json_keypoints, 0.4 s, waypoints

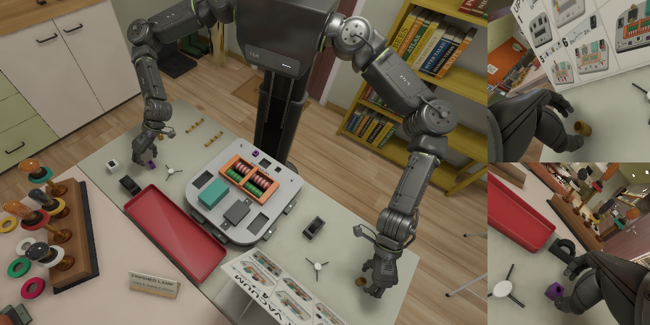R 510 -286 55, 0 0 -100, 94 -35 0, 36, tips 12 15 104, 20 64 105, 5 64 105, -8 34 55, -18 32 50. L 534 529 55, 0 0 -100, -92 -40 0, 40, tips 12 -13 104, 20 -66 106, 5 -66 106, -8 -33 56, -18 -33 50. Base. Camera 833 251 813, -52 -24 -82, -47 88 4
{"right": {"points": [510.2, -285.4, 175.1, 483.6, -275.9, 55.2, 535.9, -295.6, 55.0], "thumb": [12.4, 15.3, 104.3], "index": [20.2, 63.7, 105.1], "middle": [5.1, 63.9, 104.8], "ring": [-7.9, 34.2, 55.0], "little": [-17.6, 32.4, 49.9]}, "left": {"points": [533.2, 529.2, 174.5, 506.4, 517.2, 54.4, 561.2, 541.2, 54.7], "thumb": [12.5, -13.3, 104.4], "index": [19.9, -65.7, 105.5], "middle": [5.2, -65.8, 105.5], "ring": [-8.5, -33.5, 55.7], "little": [-17.8, -33.3, 49.7]}, "base": [0.0, 0.0, 0.000]}

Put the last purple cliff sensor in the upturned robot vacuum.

{"right": {"points": [509.3, -284.6, 155.1, 487.9, -276.2, 35.0, 531.6, -293.1, 35.2], "thumb": [12.4, 20.3, 104.3], "index": [20.2, 58.7, 105.1], "middle": [5.1, 59.8, 104.9], "little": [-17.5, 32.4, 50.0]}, "left": {"points": [533.2, 529.1, 174.4, 506.3, 517.2, 54.3, 561.3, 541.2, 54.6], "thumb": [12.6, -13.7, 104.4], "index": [19.8, -65.8, 105.5], "middle": [5.2, -65.9, 105.5], "ring": [-8.5, -33.4, 55.6], "little": [-17.5, -33.3, 49.8]}, "base": [-0.1, 0.1, 0.000]}
